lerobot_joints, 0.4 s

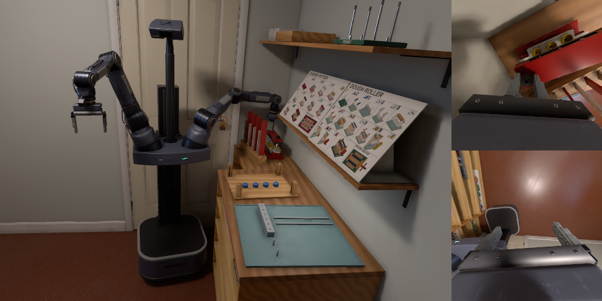R joints -11 1 -29 93 -19 81 -16, 362 -398 350, 0 0 -100, 0 -100 0, 110. L joints -45 -56 -101 45 -59 86 -37, -129 766 169, 0 0 -100, 78 -63 0, 27. Torso joints 575. Base. Camera 1693 -185 772, -88 29 -37, 29 96 7
{"right_j1.pos": -10.9, "right_j2.pos": 1.0, "right_j3.pos": -28.7, "right_j4.pos": 92.7, "right_j5.pos": -18.8, "right_j6.pos": 80.6, "right_j7.pos": -15.7, "right_grip.pos": 100, "left_j1.pos": -45.1, "left_j2.pos": -56.2, "left_j3.pos": -101.0, "left_j4.pos": 45.4, "left_j5.pos": -58.8, "left_j6.pos": 85.8, "left_j7.pos": -37.1, "left_grip.pos": 24, "t1.pos": 575.3, "forward.pos": 0.0, "left.pos": 0.0, "turn_left.pos": 0.0}

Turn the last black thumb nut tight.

{"right_j1.pos": -10.8, "right_j2.pos": 1.0, "right_j3.pos": -28.7, "right_j4.pos": 92.7, "right_j5.pos": -18.8, "right_j6.pos": 80.6, "right_j7.pos": -15.7, "right_grip.pos": 100, "left_j1.pos": -45.3, "left_j2.pos": -55.5, "left_j3.pos": -103.2, "left_j4.pos": 45.3, "left_j5.pos": -56.8, "left_j6.pos": 85.2, "left_j7.pos": -16.0, "left_grip.pos": 37, "t1.pos": 575.3, "forward.pos": 0.0, "left.pos": 0.0, "turn_left.pos": 0.0}
